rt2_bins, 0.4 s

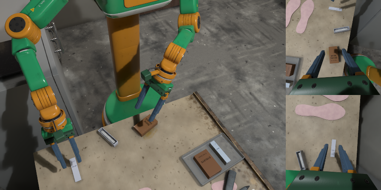R 425 -377 652, 40 0 -92, 1 -100 0, 35. L 363 -101 673, 15 -49 -86, -95 -30 1, 59. Camera 791 -298 1360, -57 25 -78, 41 91 0

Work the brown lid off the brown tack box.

0 128 128 99 128 128 128 143 129 128 101 128 128 128 67
